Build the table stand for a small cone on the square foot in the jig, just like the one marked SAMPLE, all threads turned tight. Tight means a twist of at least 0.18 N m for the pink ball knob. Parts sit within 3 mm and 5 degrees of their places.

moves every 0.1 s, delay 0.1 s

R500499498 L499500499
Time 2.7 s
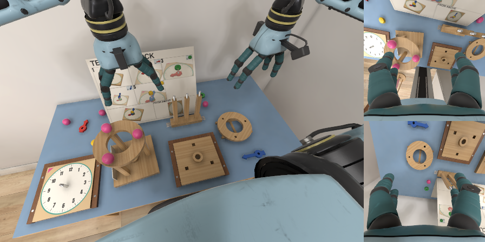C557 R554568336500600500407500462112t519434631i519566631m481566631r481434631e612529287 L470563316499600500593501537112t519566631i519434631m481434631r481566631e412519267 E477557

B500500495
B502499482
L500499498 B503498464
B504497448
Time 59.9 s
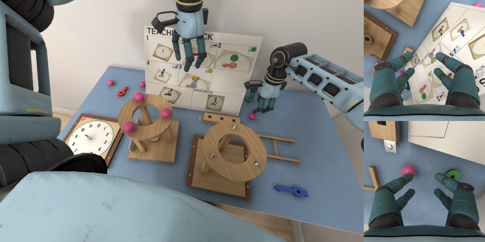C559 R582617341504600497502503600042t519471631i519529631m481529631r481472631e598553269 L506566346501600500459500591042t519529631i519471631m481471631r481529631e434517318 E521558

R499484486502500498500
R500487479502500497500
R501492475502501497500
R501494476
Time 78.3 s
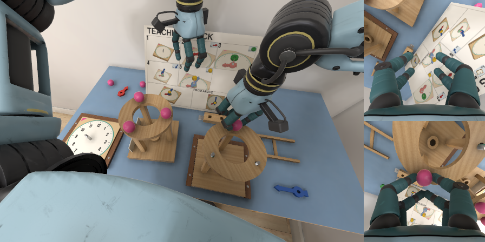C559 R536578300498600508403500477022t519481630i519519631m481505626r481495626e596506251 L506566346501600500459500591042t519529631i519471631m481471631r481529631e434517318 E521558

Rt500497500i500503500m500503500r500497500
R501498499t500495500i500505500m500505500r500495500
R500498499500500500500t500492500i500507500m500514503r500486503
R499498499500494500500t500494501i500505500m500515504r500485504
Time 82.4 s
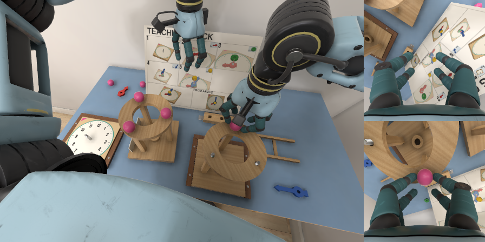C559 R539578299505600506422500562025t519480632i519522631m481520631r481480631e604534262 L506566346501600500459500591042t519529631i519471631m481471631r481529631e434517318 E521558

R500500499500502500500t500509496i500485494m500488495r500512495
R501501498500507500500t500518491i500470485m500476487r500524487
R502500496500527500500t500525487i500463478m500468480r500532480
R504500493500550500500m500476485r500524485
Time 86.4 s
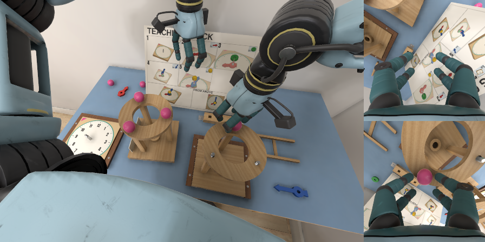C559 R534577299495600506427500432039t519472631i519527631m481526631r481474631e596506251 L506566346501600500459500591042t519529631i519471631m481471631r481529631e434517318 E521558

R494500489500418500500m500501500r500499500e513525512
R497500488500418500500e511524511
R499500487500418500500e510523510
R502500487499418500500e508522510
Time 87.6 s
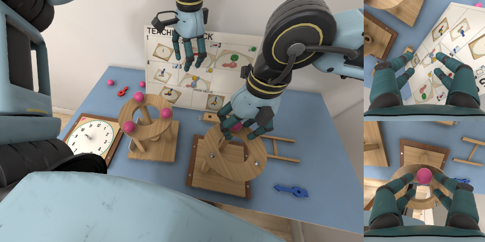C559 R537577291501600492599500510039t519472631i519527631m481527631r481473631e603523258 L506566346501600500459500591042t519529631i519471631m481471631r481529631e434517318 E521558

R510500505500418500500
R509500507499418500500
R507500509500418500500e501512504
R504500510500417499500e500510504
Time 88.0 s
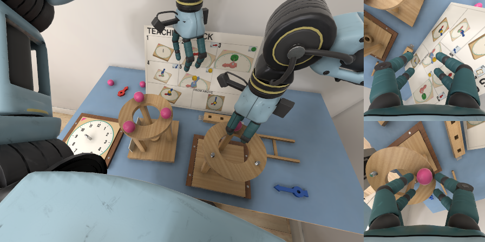C559 R540577293507600496556500583039t519472631i519527631m481527631r481473631e604528260 L506566346501600500459500591042t519529631i519471631m481471631r481529631e434517318 E521558

R502499510500417499500e500511504
R499500510500417499500e500511504
R497500510499418500500e500512504
R495501509500422500500e500511503
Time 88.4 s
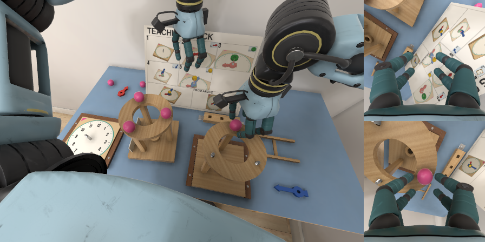C559 R541577297508600503473500596039t519472631i519527631m481527631r481473631e604532261 L506566346501600500459500591042t519529631i519471631m481471631r481529631e434517318 E521558

R496501506500442500500
R497501503
hold
hold
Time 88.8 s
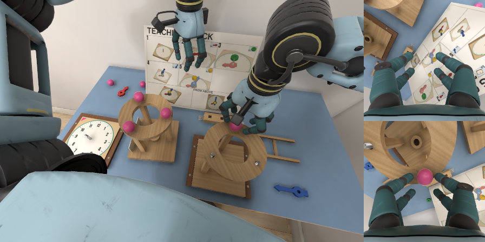C559 R540577299505600506423500564039t519472631i519527631m481527631r481473631e604534262 L506566346501600500459500591042t519529631i519471631m481471631r481529631e434517318 E521558

hold
hold
Rt500505500i500494500m500494500r500506500
R500500499t500511500i500488500m500488500r500512500
Rt500511500i500488500m500488500r500512500
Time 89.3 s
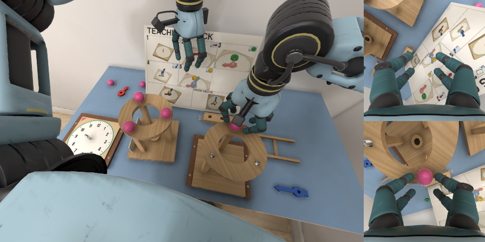C559 R539578299505600507422500563037t519473631i519526631m481526631r481474631e604534262 L506566346501600500459500591042t519529631i519471631m481471631r481529631e434517318 E521558

R500500499500501500500t500509500i500492500m500492500r500508500
R500500499500502500500t500505497i500489495m500491496r500509496
R500501498500507500500t500514493i500474487m500479489r500521489
R502501496500527500500t500523488i500462477m500469480r500531480
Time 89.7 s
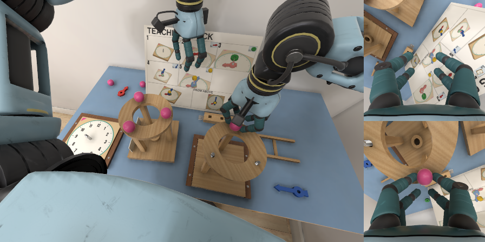C559 R539578299505600506422500563024t519481631i519521632m481515631r481485631e604534262 L506566346501600500459500591042t519529631i519471631m481471631r481529631e434517318 E521558

R504500493500549500500m500475483r500525483
R505499490500568500500t500526488i500462478m500478485r500522485
R504499488501577500500m500478486r500522486e499489497
R501499487500581500500e499488497
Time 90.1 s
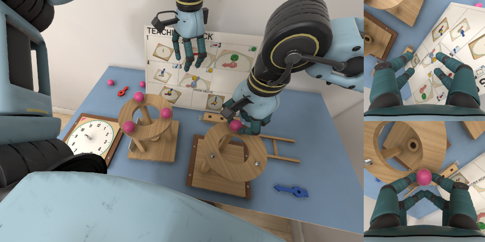C559 R540578298507600504453500588022t519481630i519518631m481505626r481495626e604533262 L506566346501600500459500591042t519529631i519471631m481471631r481529631e434517318 E521558

R499499487500582500500e498487497
R496499488500582500500e498487497
R495499489500582500500
R492499490500582500500
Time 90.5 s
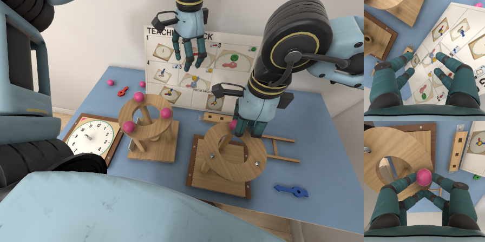C559 R540578294508600497535500594022t519481630i519519631m481505626r481495626e604530261 L506566346501600500459500591042t519529631i519471631m481471631r481529631e434517318 E521558

R491499492500582500500
R489499494500582500500e498487496
R489499497501582500500e498486495
R488499499501582500500e498485494
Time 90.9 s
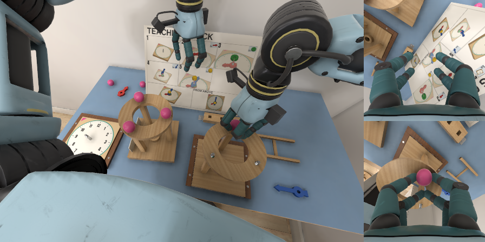C559 R538578292503600492594500534022t519481630i519519631m481505626r481495626e603526260 L506566346501600500459500591042t519529631i519471631m481471631r481529631e434517318 E521558

R489500502501582500500e497485494
R490499504500582500500e497484494
R491499506500582501500e496483493
R493499508501583500500
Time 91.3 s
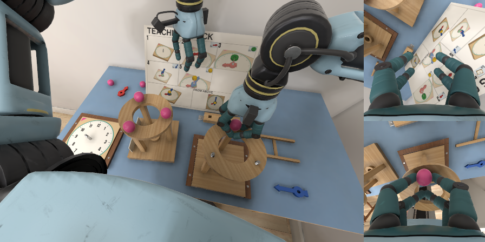C559 R534578292497600493587499450022t519481630i519519631m481505626r481495626e602521258 L506566346501600500459500591042t519529631i519471631m481471631r481529631e434517318 E521558

R495499509501583500500
R497499510501582500500
R499499511501582500500
R502499511501582500500e491477490
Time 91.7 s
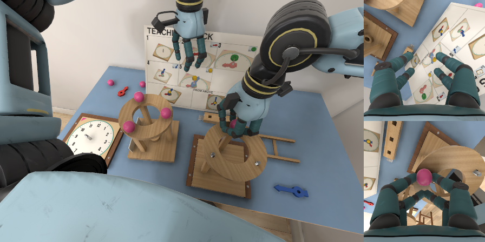C559 R532578295493600499517500402022t519481630i519519631m481505626r481495626e601516256 L506566346501600500459500591042t519529631i519471631m481471631r481529631e434517318 E521558

R505499510501582500500e489476489
R507499508501582500500e487475488
R509499506501582500500e486475488
R510499504501582500500e484475488
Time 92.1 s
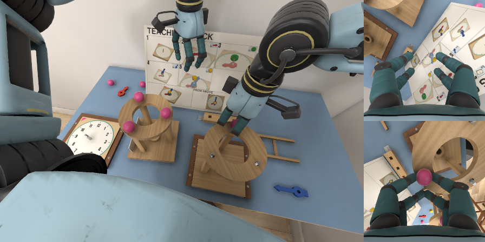C559 R533578299494600505436500423022t519481630i519519631m481505626r481495626e598509253 L506566346501600500459500591042t519529631i519471631m481471631r481529631e434517318 E521558

R511499503501578500500t500519492i500470485m500483490r500517490e483476489
R508499501501558500500t500507498i500489496m500494497r500506497
R505498500t500499500i500501500m500501500r500499500
Rt500497500i500503500m500503500r500497500
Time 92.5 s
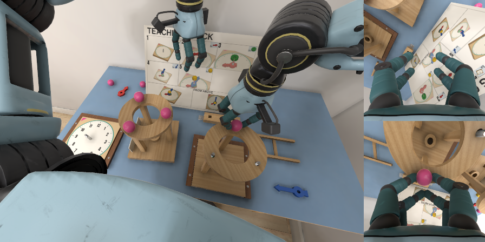C559 R536578300500600508400500494022t519481630i519519631m481505626r481495626e593502249 L506566346501600500459500591042t519529631i519471631m481471631r481529631e434517318 E521558

Rt500495500i500505500m500505500r500495500
R500498499500500500500t500492501i500507500m500514503r500486503
R499498499500494500500m500516504r500484504
R496498498500473500500t500498501i500503500m500514504r500486504
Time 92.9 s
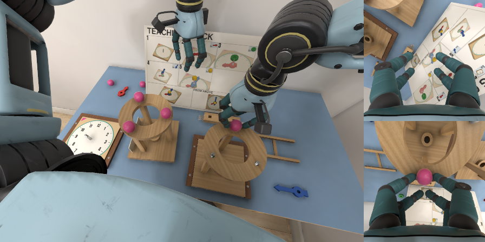C559 R537578300501600509400501506033t519475630i519524631m481511627r481489627e592500248 L506566346501600500459500591042t519529631i519471631m481471631r481529631e434517318 E521558

R493498498499450500500m500509502r500491502
R491499496499431500500m500505501r500495501
R490499494499422500500m500503501r500497501
R491500492500418500500
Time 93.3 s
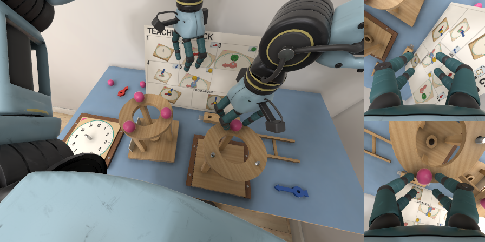C558 R535577300498600507406501467038t519473631i519527631m481525631r481475631e595504250 L506566346501600500459500591042t519529631i519471631m481471631r481529631e434517318 E521558

R492500490500417500500r500498500e512524511
R495500489500417500500m500501500r500499500e511523510
R497500488500417500500e509522510
R500500487499417501500e508522510
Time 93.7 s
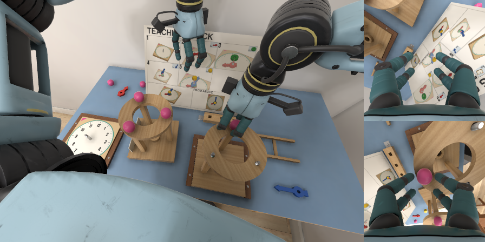C559 R532577297493600503464500407038t519473631i519527631m481527631r481473631e599511254 L506566346501600500459500591042t519529631i519471631m481471631r481529631e434517318 E521558

R502500487499417500500
R505500488499417500500
R507500490500417500500
R509500492499417500500
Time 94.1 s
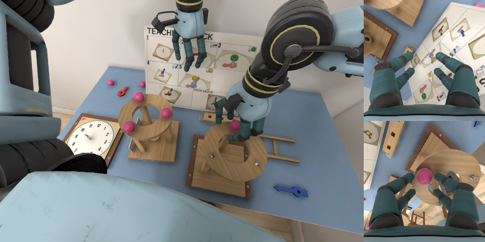C559 R533577294494600496549500413038t519473631i519527631m481527631r481473631e602518257 L506566346501600500459500591042t519529631i519471631m481471631r481529631e434517318 E521558

R510500493499417500500e503517507
R511500496499417500500e502515506
R511499498499417500500e502513505
R511500501499417500500e502514505
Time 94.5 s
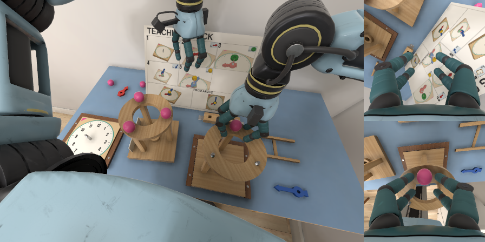C559 R536577291499600492598499482038t519473631i519527631m481527631r481473631e603524259 L506566346501600500459500591042t519529631i519471631m481471631r481529631e434517318 E521558

R511500503500417500500e502514505
R510501505500417500500e501514505
R508501506500421500500e502514504
R505501505499441500500e501510503
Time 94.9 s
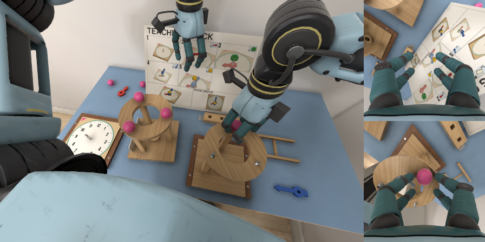C559 R539578292505600494576500565038t519473631i519527631m481527631r481473631e604528260 L506566346501600500459500591042t519529631i519471631m481471631r481529631e434517318 E521558

R503500503
hold
hold
hold
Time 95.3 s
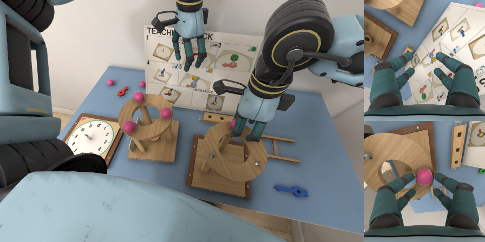C559 R541578294508600497535500594038t519473631i519527631m481527631r481473631e604530261 L506566346501600500459500591042t519529631i519471631m481471631r481529631e434517318 E521558

hold
R500501499501500500500t499507500i500494500m500494500r500506500
Rt499513500i500488500m500488500r500512500
Rt500513500i500488500m500488500r500512500
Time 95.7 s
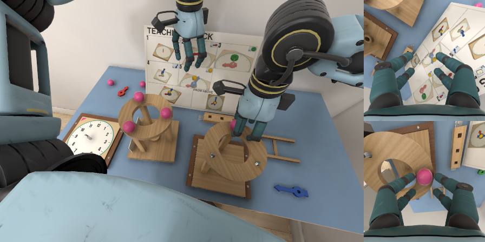C559 R541578294508600497534500594032t519477631i519525631m481525631r481475631e604530261 L506566346501600500459500591042t519529631i519471631m481471631r481529631e434517318 E521558

R500501499500501500500t500506500i500490500m500493500r500507500
R500501499500502500500t500499499i500500499m500494500r500505500
R499501498500507500500t500508497i500489496m500493497r500507497
R498501496500526500500t500518493i500476490m500480491r500519491
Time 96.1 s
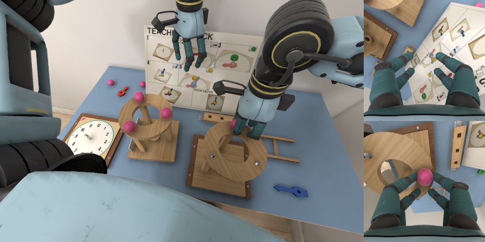C559 R541578294508600497536500593025t518481632i519522632m481514631r481486631e604530261 L506566346501600500459500591042t519529631i519471631m481471631r481529631e434517318 E521558

R496500493500547500500t500526488i500465482m500472483r500529483
R494500492500564500500t500526488i500462480m500474484r500526484
R492500492500573500500t500524488i500463481m500480487r500520487e498489497
R490500494500576500500t500523489i500464482m500481488r500519488e498486496
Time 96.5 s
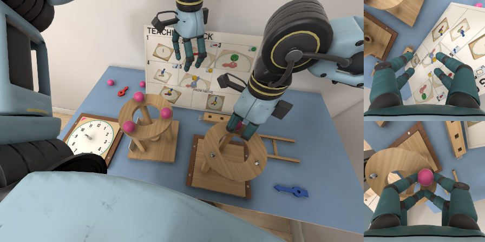C559 R539578292506600494574500568022t518484631i519521632m481505627r481495627e604529260 L506566346501600500459500591042t519529631i519471631m481471631r481529631e434517318 E521558

R489500496501578500500i500465482
R489500498501578500500t500522490r500518489
R489500500500578500500
R490500502500578501500
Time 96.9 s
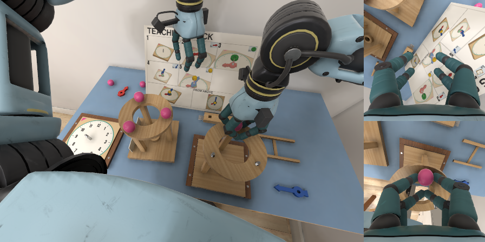C559 R536578291500600493600499493022t518484631i519521632m481505627r481495627e603525259 L506566346501600500459500591042t519529631i519471631m481471631r481529631e434517318 E521558

R491499504500578501500e497485494
R492500506501578500500e497483493
R493500507501578500500e495481493
R495500509501578500500e495482493
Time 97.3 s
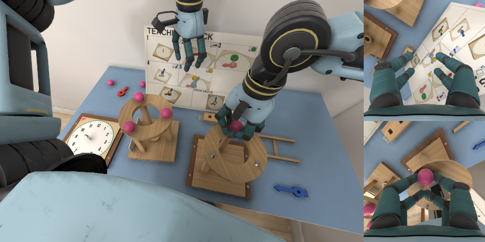C559 R533578293494600495562500422022t518484631i519521632m481505627r481495627e602521257 L506566346501600500459500591042t519529631i519471631m481471631r481529631e434517318 E521558

R497499509500575501500e495482492
R499500507500562501500
R501500505500546501500
R501500503501530500500
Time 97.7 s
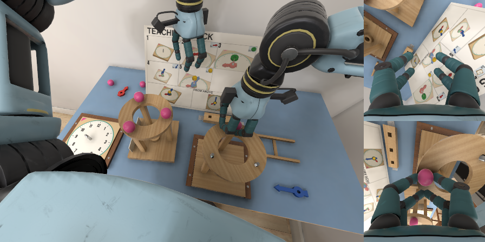C559 R532578296492600501493500400022t518484631i519521631m481505627r481495627e601515255 L506566346501600500459500591042t519529631i519471631m481471631r481529631e434517318 E521558

R501500501501519500500
R500500500500513500500
R500500500500510500500
R500500500500509500500
